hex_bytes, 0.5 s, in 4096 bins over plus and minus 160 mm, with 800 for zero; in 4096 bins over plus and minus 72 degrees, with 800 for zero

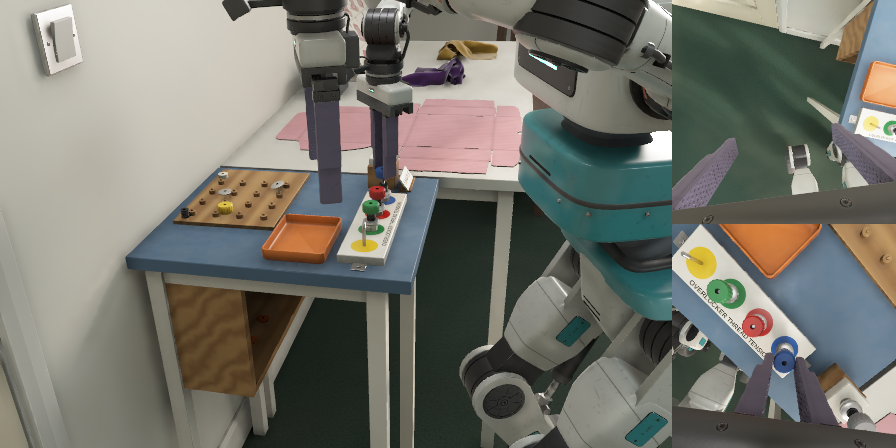R 71 478 1185, 0 100 0, -42 0 91, 28. L -27 303 754, 0 100 0, -12 0 99, 128. Base. Camera 561, -2 45 89, 100 4 0

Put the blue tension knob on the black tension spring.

80280586D800800800D74800800800800800800000800800800
